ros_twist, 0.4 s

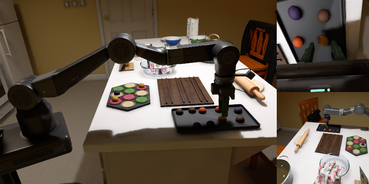R 734 -396 52, 4 -3 -100, -50 -86 0, 42. Base. Camera 151 -953 503, 35 84 -42, 91 -42 -7

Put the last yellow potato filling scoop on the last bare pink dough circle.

twist: {linear: {x: 0.001, y: -0.001, z: -0.032}, angular: {x: -0.01, y: 0.00, z: 0.00}}
gripper: {position: 0.042}
cmd_vel: {linear: {x: 0.000, y: 0.000}, angular: {z: 0.000}}
